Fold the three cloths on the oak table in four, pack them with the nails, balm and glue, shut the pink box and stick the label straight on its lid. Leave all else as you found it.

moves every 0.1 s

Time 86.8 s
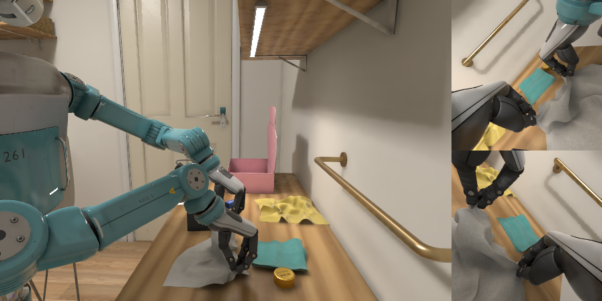C511 R506591381502600500599498517000t516536624i521549625m504546625e432547323 L502580418500600500404500527000t515461625i522450626m504454625e439534487

R499493500
R499493500t505541478
R499493500
R500493500
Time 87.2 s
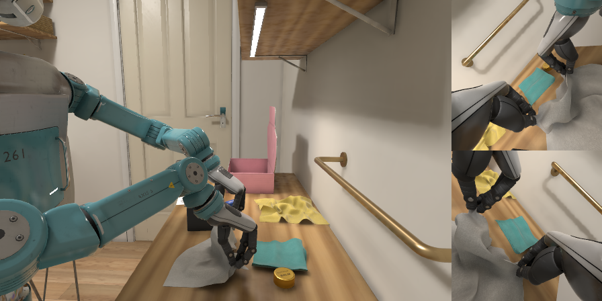C511 R506588381502600500599498517000t516536624i521549625m504546625e432546323 L502580418500600500404500527000t515461625i522450626m504454625e439534487

R500493500
R499493500
R498493500
R499494500
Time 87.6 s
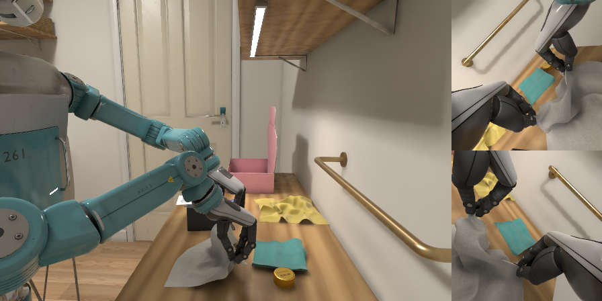C511 R505585381502600500599498517000t516536624i521549625m504546625e433546322 L502580418500600500404500527000t515461625i522450626m504454625e439534487

R499495500
R499496500
R499497500
hold
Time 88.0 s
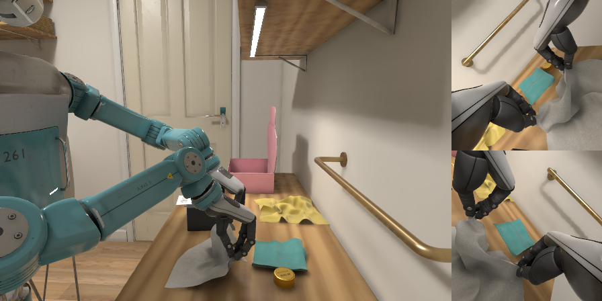C511 R505583381502600500599498517000t516536624i521549625m504546625e433545322 L502580418500600500404500527000t515461625i522450626m504454625e439534487

hold
R500500500
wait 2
R500497498 L500497499
R499494497 L501493498
R498490495500500501500 L502489497
